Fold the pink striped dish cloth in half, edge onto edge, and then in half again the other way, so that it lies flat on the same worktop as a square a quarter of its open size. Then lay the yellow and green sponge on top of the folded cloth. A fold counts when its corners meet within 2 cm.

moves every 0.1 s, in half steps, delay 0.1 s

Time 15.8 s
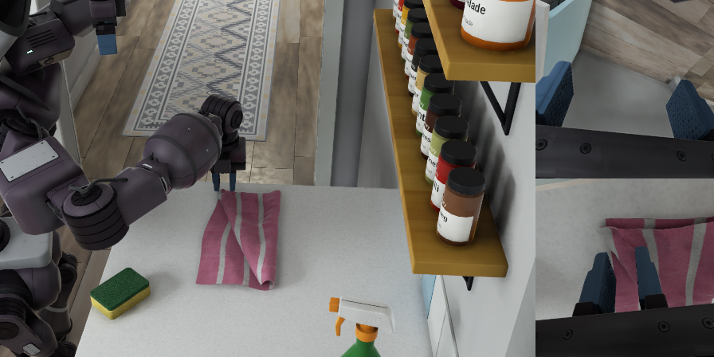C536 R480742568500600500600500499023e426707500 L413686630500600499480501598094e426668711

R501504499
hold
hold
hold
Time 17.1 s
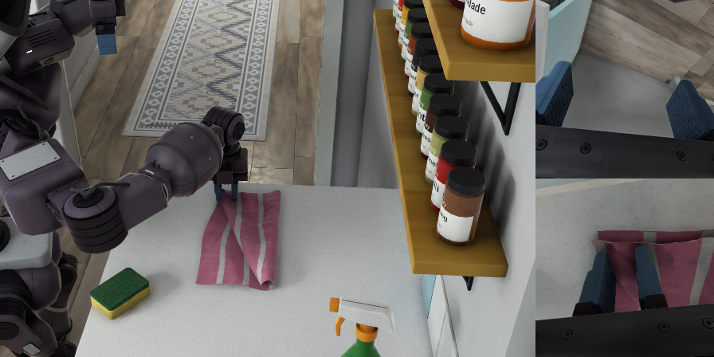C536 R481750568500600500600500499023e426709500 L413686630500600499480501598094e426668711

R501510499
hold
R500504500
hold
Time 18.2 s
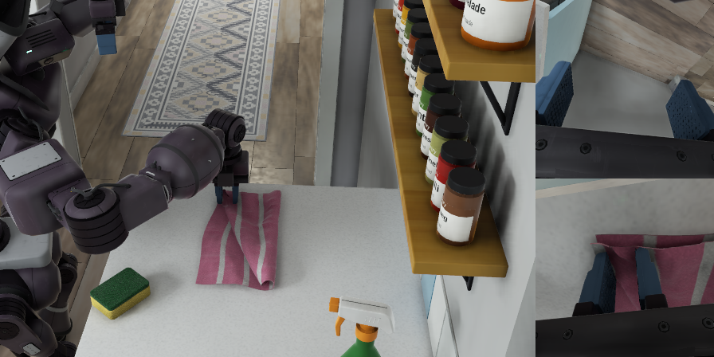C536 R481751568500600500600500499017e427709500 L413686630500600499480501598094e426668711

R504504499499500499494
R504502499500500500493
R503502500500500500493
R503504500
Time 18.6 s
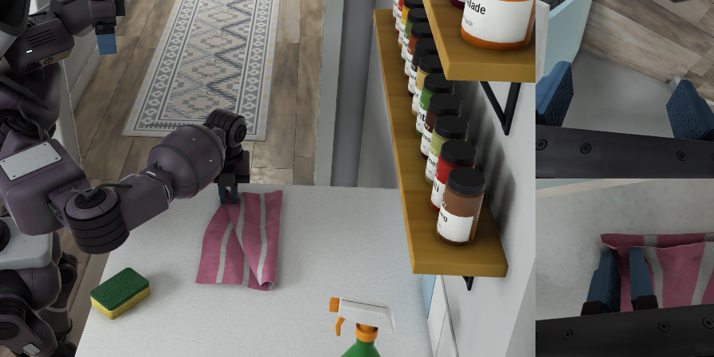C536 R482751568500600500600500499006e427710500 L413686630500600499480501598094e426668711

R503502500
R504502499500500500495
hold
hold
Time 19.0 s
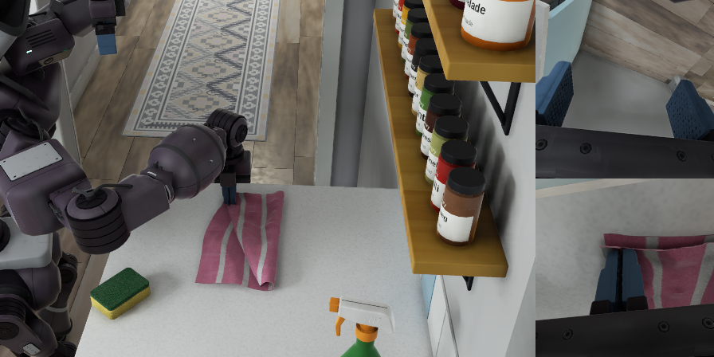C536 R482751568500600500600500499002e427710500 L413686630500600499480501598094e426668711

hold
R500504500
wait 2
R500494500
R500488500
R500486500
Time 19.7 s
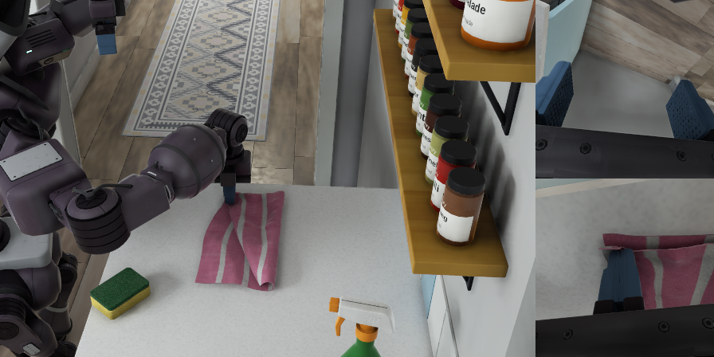C536 R482750568500600500600500499000e427710500 L413686630500600499480501598094e426668711

R500486500500500500534
R499488501500500503500
R496490501501500507500
R493492501501500510500
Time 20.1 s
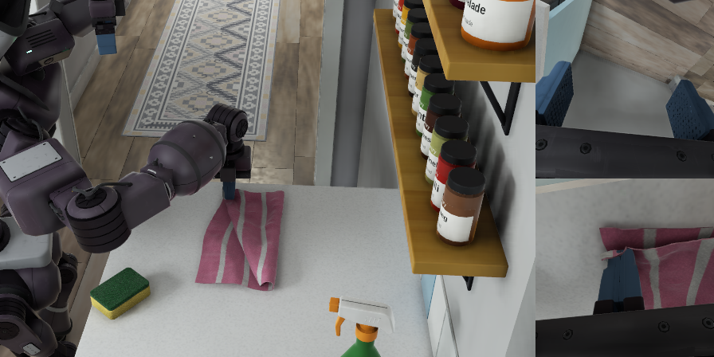C536 R482747568499600500600501499000e428709500 L413686630500600499480501598094e426668711

R493492501500500508500
R494494500500500508500
R497494500500500508500
hold
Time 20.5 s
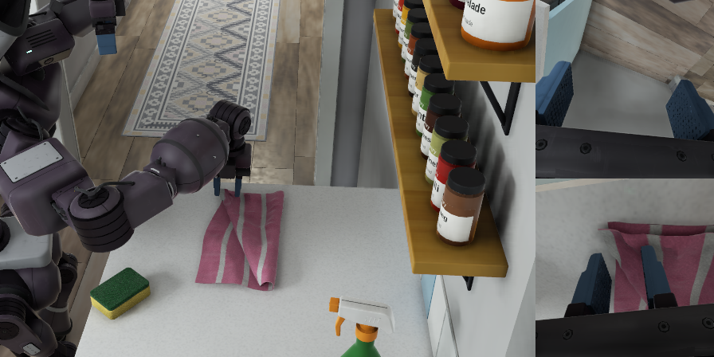C536 R481746568493600500600507499034e429710501 L413686630500600499480501598094e426668711

hold
hold
R497504500500498497503
R497514500
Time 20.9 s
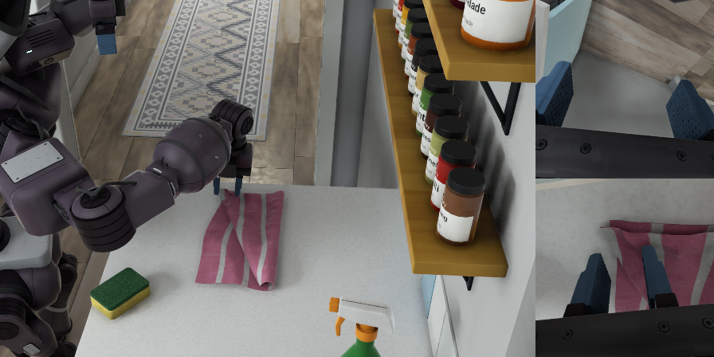C536 R481745568491600500600509499034e429710502 L413686630500600499480501598094e426668711

R497518500500498494500
R499518501500496492500
R499516501
R497514503500498494500
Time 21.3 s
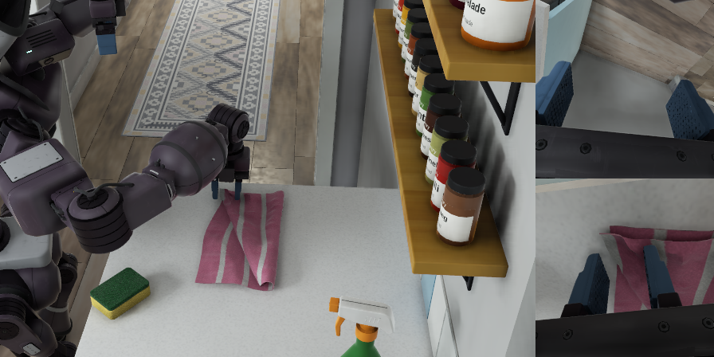C536 R480748568495600500600505501037e428710500 L413686630500600499480501598094e426668711

R499514501
R499510499
R500508500
R500506500
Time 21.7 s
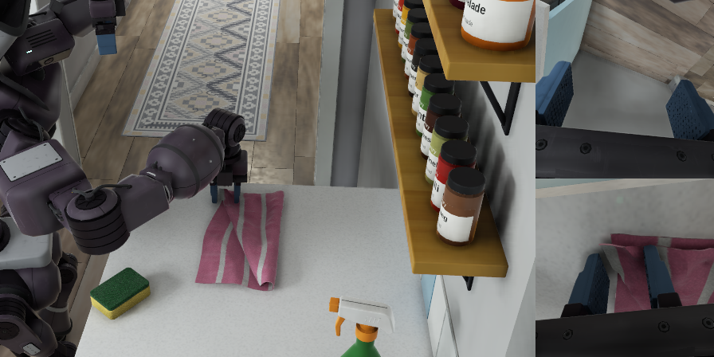C536 R480751568498600500600502502037e427710500 L413686630500600499480501598094e426668711

hold
R500506500
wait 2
R503504500499498501491
R506504500
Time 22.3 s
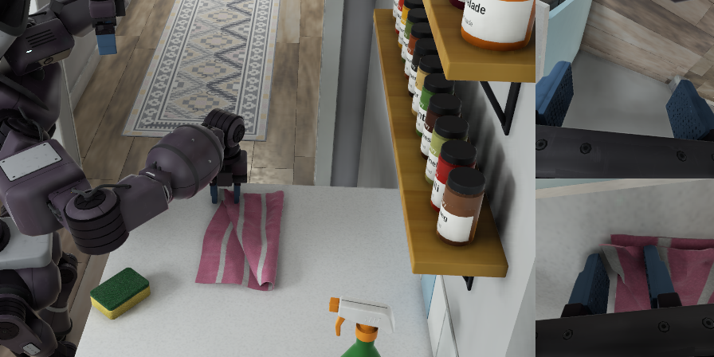C536 R480751568498600500600502502037e427710500 L413686630500600499480501598094e426668711

R508504500501500501482
R508504500
R508504500499500501490
R510504502499500501491
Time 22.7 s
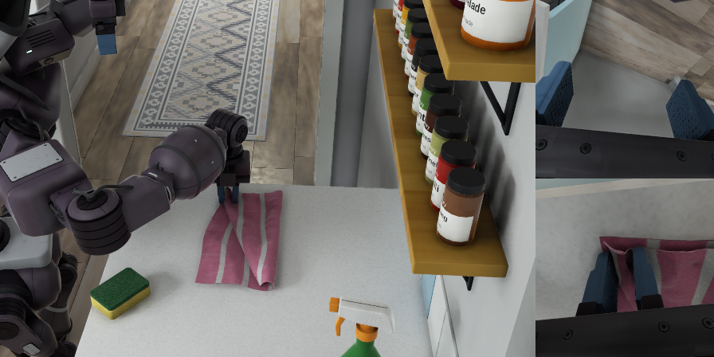C536 R482751569498600501600502503017e427710500 L413686630500600499480501598094e426668711

R511506500499500501492
R510504499500500500495
R510506499
R507506499
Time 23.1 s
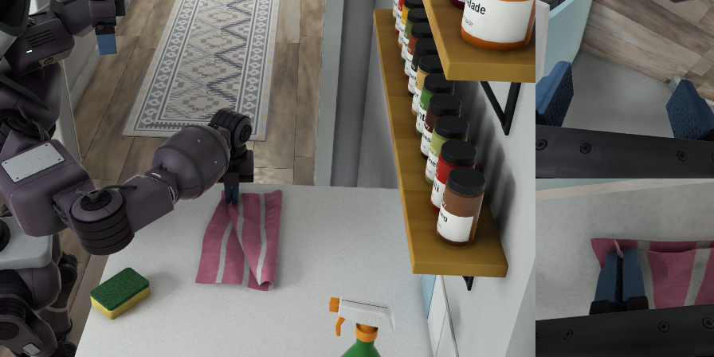C536 R484751569498600500600502503003e429711501 L413686630500600499480501598094e426668711

hold
R503504500
hold
hold
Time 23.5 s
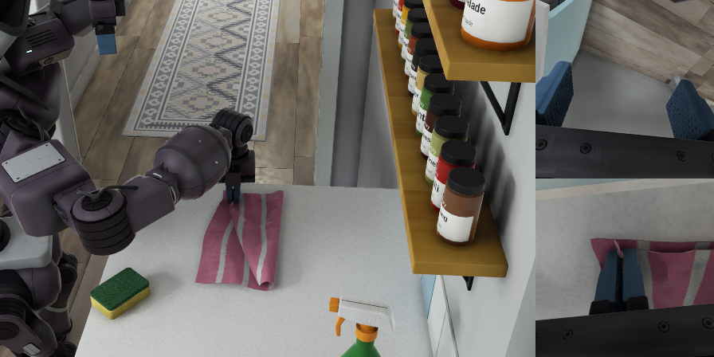C536 R484751569498600500600502503003e429712501 L413686630500600499480501598094e426668711

hold
R504486499
R507472499
R508466500
R506470503
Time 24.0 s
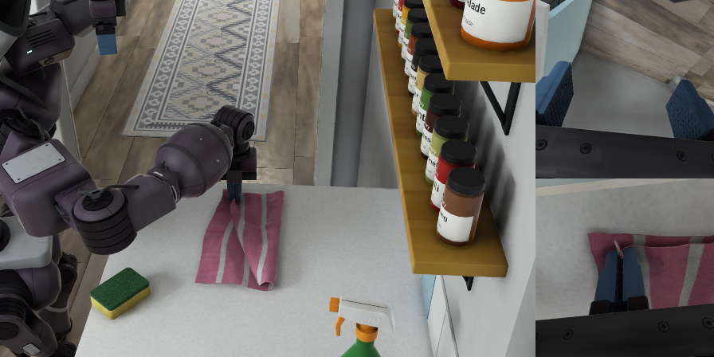C536 R485748568498600500600502503003e430711502 L413686630500600499480501598094e426668711

R504482502
hold
hold
hold
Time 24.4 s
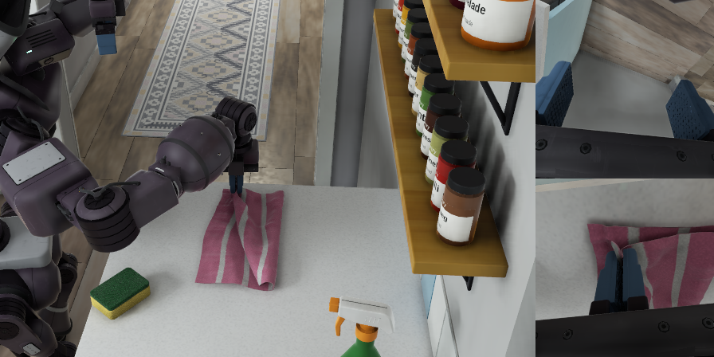C536 R486744569498600500600502503003e431711503 L413686630500600499480501598094e426668710

R517490492
R537478481500502500500
R554466473500504500500
R563458467500506500500
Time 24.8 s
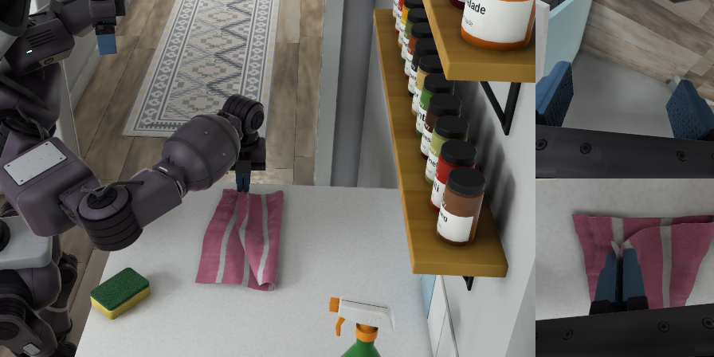C536 R491741566498600500600502502003e432711504 L413686630500600499480501598094e426668710

R567456461499506499500
R568460455499506499500
R569468451499506499500
R572478451499506499500
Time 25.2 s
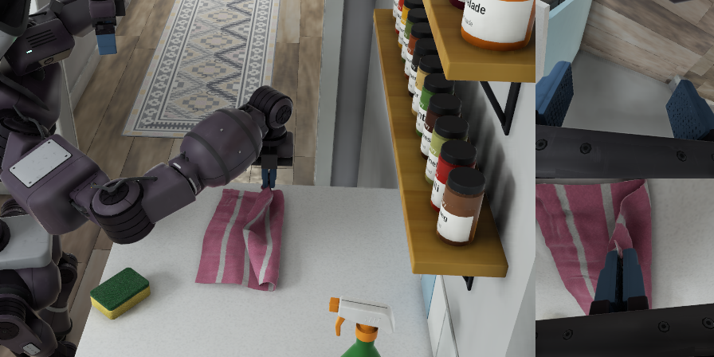C536 R505732557498600500600502497003e437711509 L413686630500600499480501598094e426668711

R576492452499506499500
R577504456500506497500
R579518469500506497500
R581532486499506499500
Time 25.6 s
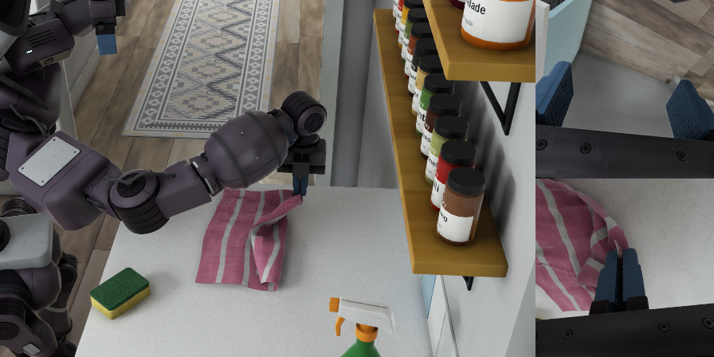C536 R522731548499600501600502493003e444711516 L413686630500600499480501598094e426668711

R578546509499506499500
R570552524499506499500
R559554532497506497500
R550554538499506496500
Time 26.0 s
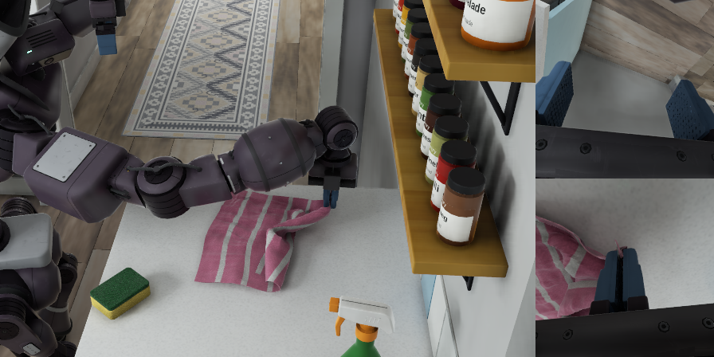C536 R537740550498600500599502488003e454714530 L413686630500600499480501598094e426668710

R537546533500506497500
R523534525
R511518512
R504506504
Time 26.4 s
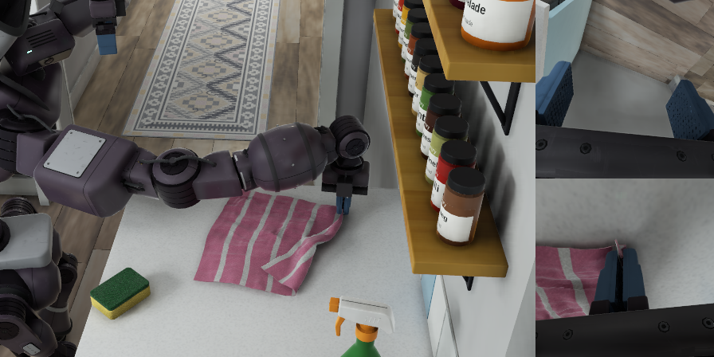C536 R543749557499600500599501485003e459716541 L413686630500600499480501598094e426668710

hold
hold
R503502500500500500533
R504504499
R503504500
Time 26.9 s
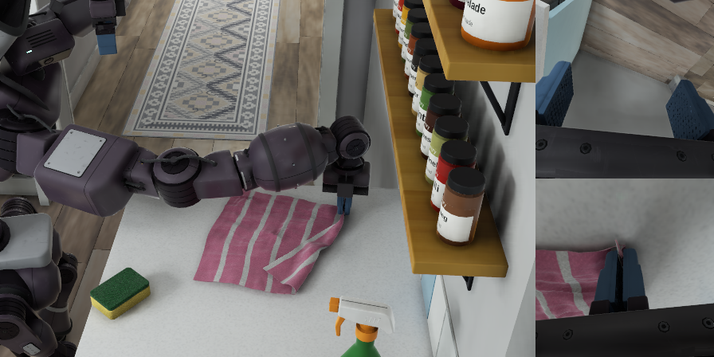C536 R544749557499600500599501485003e459717543 L413686630500600499480501598094e426668711

R506504500499500499500
R517500498497500491500
R530498496499500484500
R541496494498500480500
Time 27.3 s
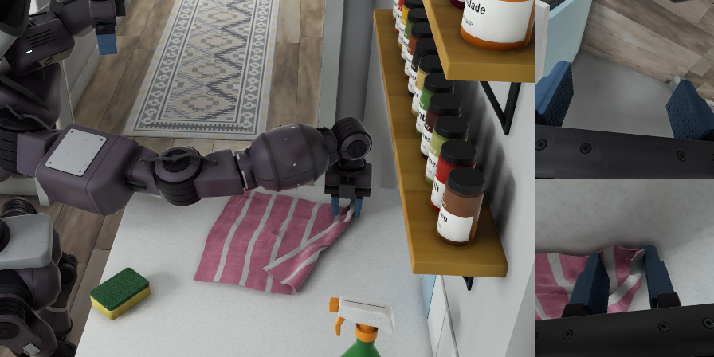C536 R546750556502600499599498485036e460717544 L413686630500600499480501598094e426668711

R545494493496500479500
R544486494498500483500
R536478494499500490500
R520466498
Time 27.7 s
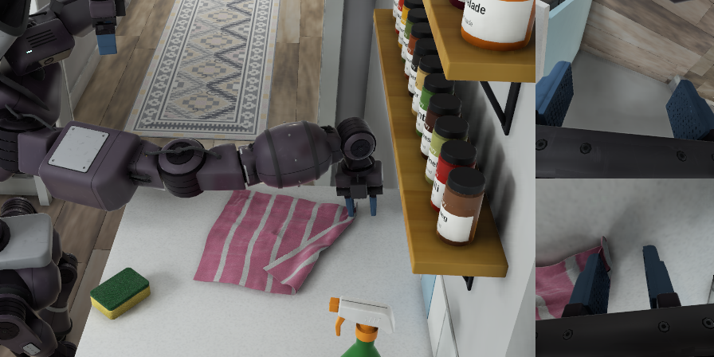C536 R555749555515599498598484485036e461714550 L413686630500600499480501598094e426668711

R504460499499502499487
R489464494500504500500
R478472491501506501500
R472476488501506501500
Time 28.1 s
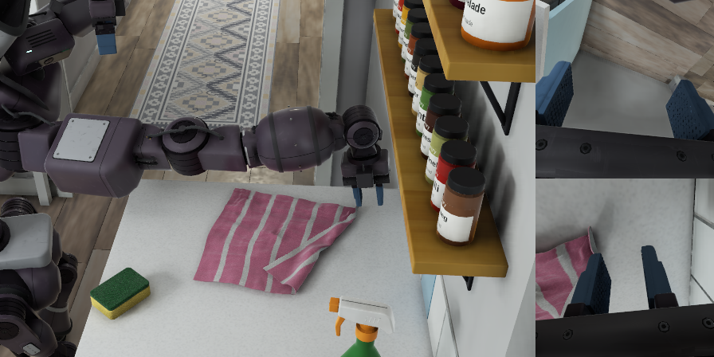C536 R556741554517598497597482484026e462708555 L413686630500600499480501598094e426668710

R462474481500510503500 L500500500
R442474459501518504500
R428478439506526506500
R424484429505528509500
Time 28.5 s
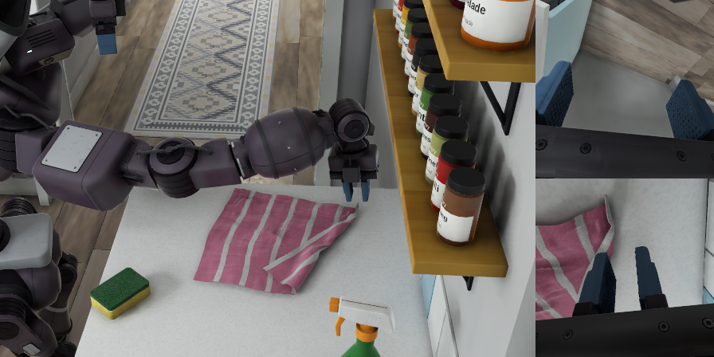C536 R548735549515599496596484476023e457710538 L413686630500600499480501598094e426668710

R428488430504528507500
R429492429504530507500
R428494425504530507500
R428494425504528507500
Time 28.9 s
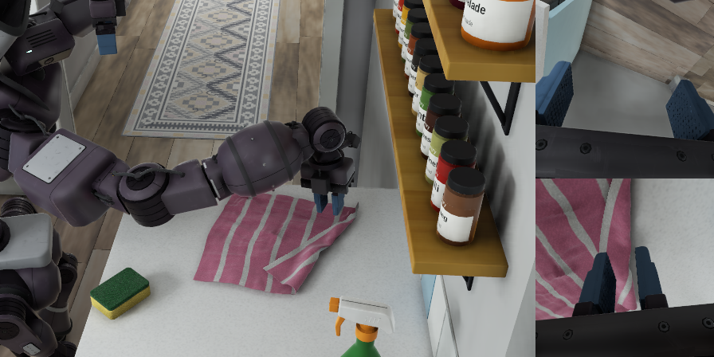C536 R533732534510599496589489455023e446711519 L413686630500600499480501598094e426668711

R431498428504528507500
R432504429506530506500
R439516436506530506500
R450526448504528507500
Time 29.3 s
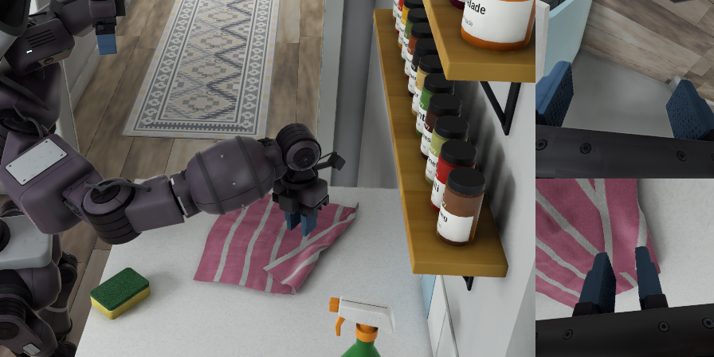C536 R518732519505600497578494437023e432708504 L413686630500600499480501598094e426668711

R467534465504524507500
R485534481503518506500
R496526493503512503500
hold
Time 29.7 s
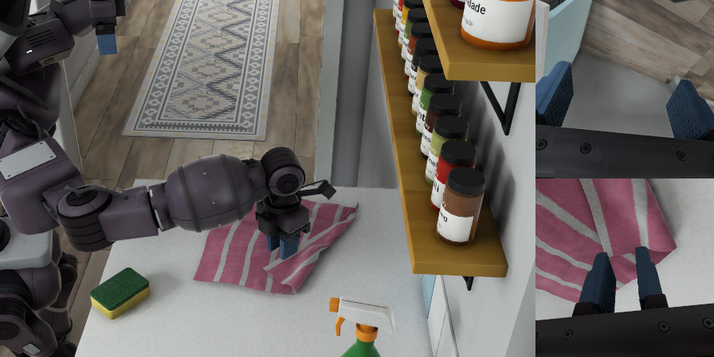C536 R510739510501600499565499424023e424707498 L413686630500600499480501598094e426668711

hold
hold
hold
R499508501499500501503
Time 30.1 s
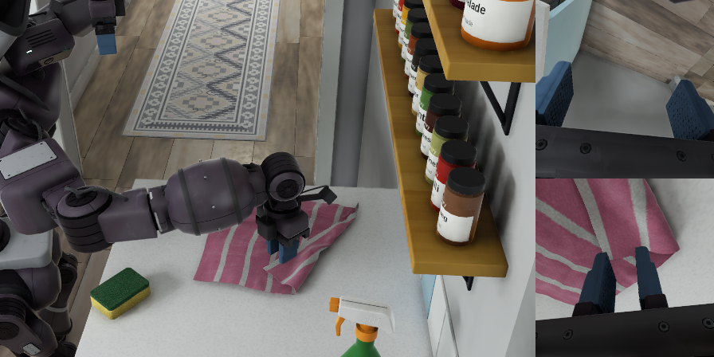C536 R510740510500600500563500423023e424707498 L413686630500600499480501598094e426668710

R499524501
R498534504
R498536504
R498532504
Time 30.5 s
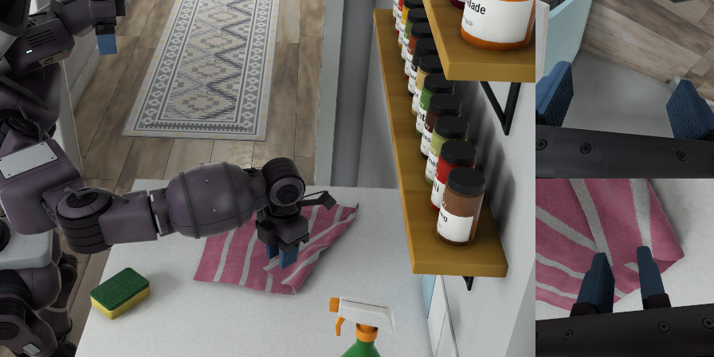C536 R510744511500600500563500423026e424708498 L413686630500600499480501598094e426668711

R500528503
R500524503
R499518501
R499512501
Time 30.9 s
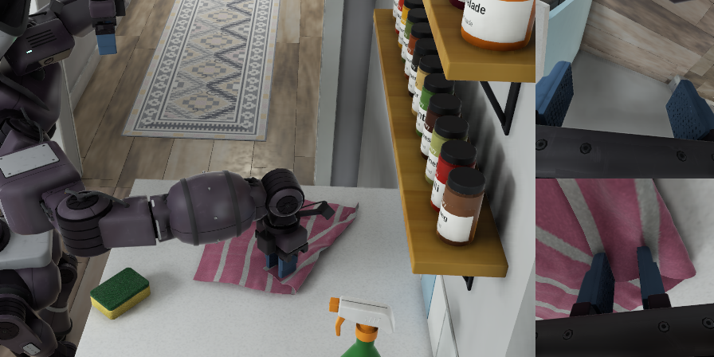C536 R509751511500600500563500423026e423709497 L413686630500600499480501598094e426668710

R500508500
R500508500
hold
hold
hold
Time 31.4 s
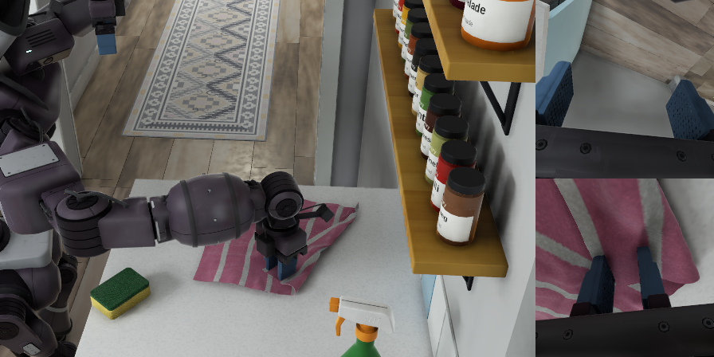C536 R509752511500600500563500423026e423709497 L413686630500600499480501598094e426668711

R501506499500500500492
hold
R503504497500500500490
R504504496499500501493
R504504496500498500492
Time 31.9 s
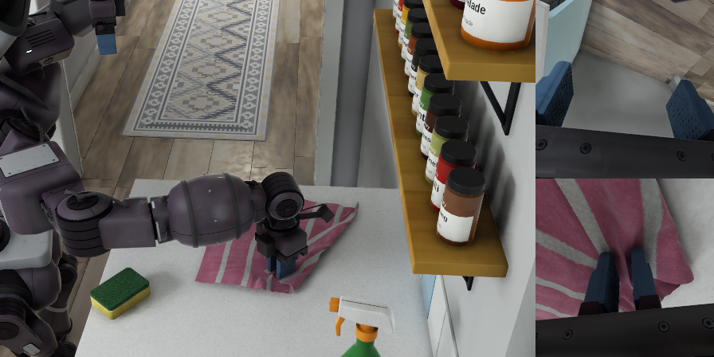C536 R509752511500600500563500422012e423709497 L413686630500600499480501598094e426668711

R503504497
R502504496500500500495
hold
R503506497
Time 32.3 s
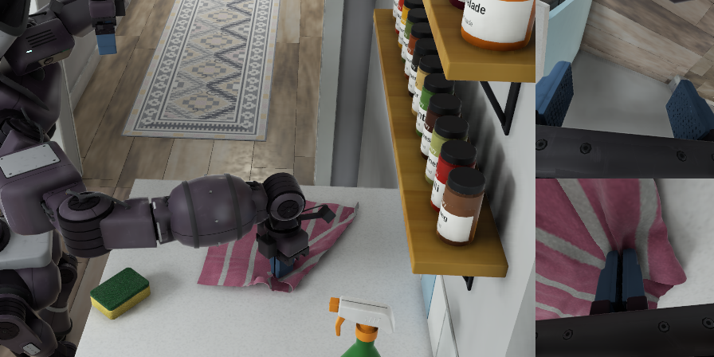C536 R510752511499600500564500423002e424710498 L413686630500600499480501598094e426668711

R504506496
hold
hold
hold
R504488496
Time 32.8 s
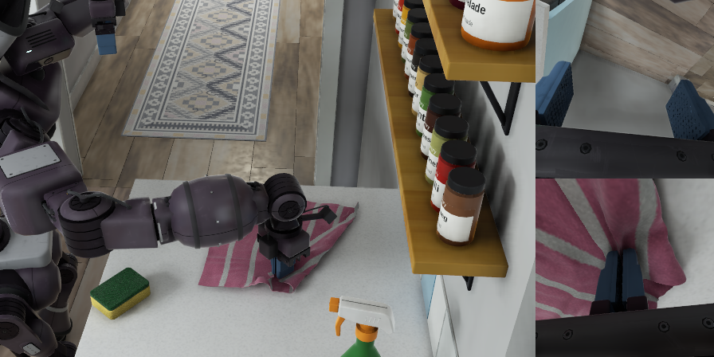C536 R510752510499600500564500423002e424710498 L413686630500600499480501598094e426668711

R504474493
R504468493
R503470494
hold
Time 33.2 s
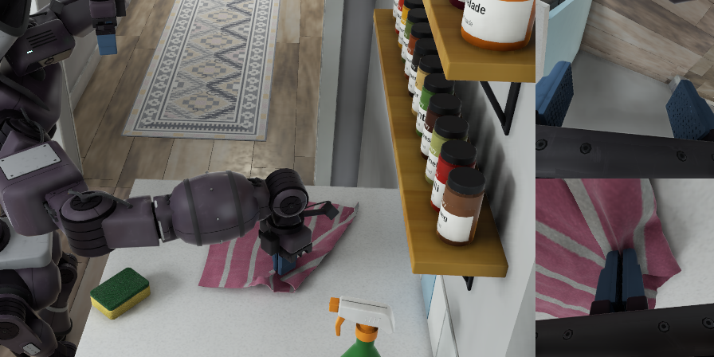C536 R511747509499600500564501423002e425710498 L413686630500600499480501598094e426668710

R501498499
hold
hold
hold
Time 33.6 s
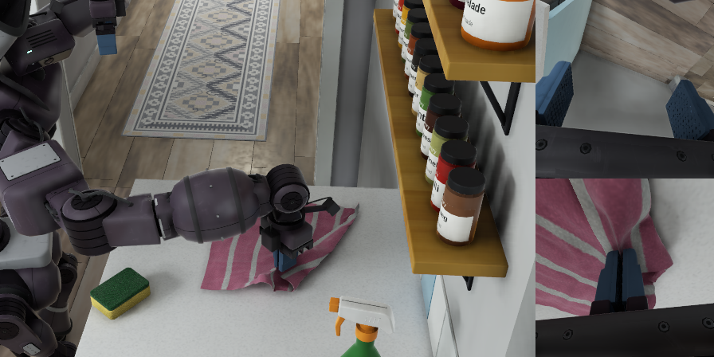C536 R511745509499600500564500423002e425709499 L413686630500600499480501598094e426668710

hold
hold
R500510503
R498518504
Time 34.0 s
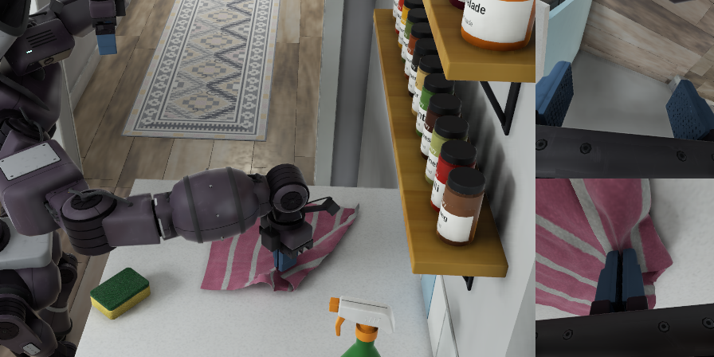C536 R511745509499600500564500423002e425709499 L413686630500600499480501598094e426668710

R498522504
R499518501500500500533
hold
hold
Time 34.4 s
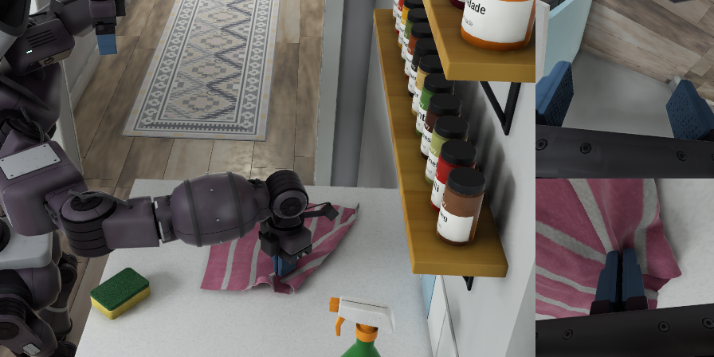C536 R511749509499600500564501423010e425710498 L413686630500600499480501598094e426668710

hold
R501500501
hold
hold
hold
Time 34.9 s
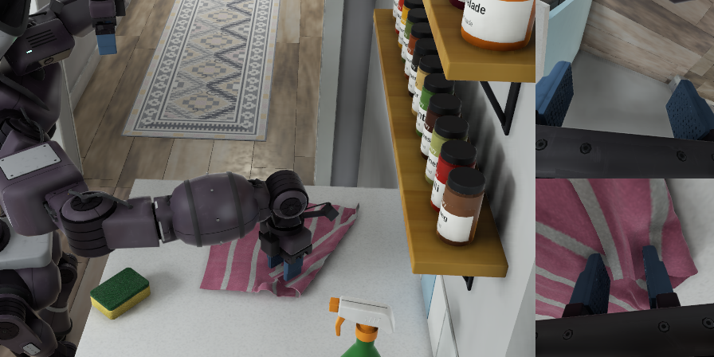C536 R511749509499600500564500423035e425710498 L413686630500600499480501598094e426668710

R500496500
R500482503
R500466506
R498462507
R500468506
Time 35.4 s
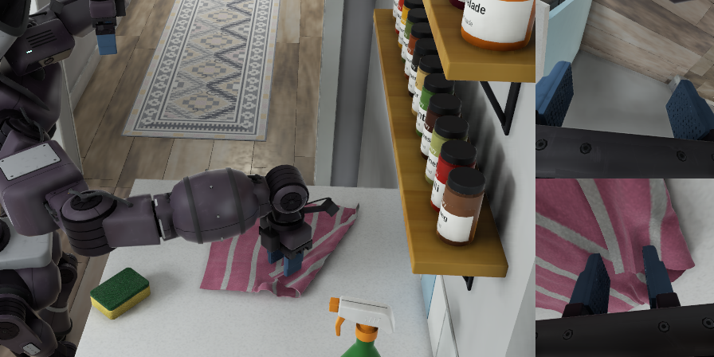C536 R511746510499600500564500423035e425709499 L413686630500600499480501598094e426668710

R501484504
R501496501
R500500500
hold
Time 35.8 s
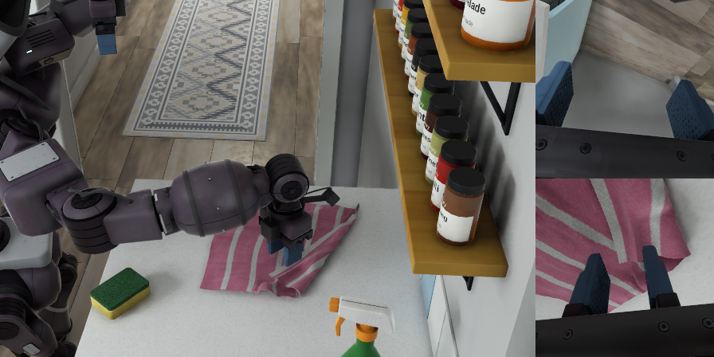C536 R511741511499600500564500423035e426709499 L413686630500600499480501598094e426668710

hold
hold
R501508499499502499494
R503520494
R504528490499502499500
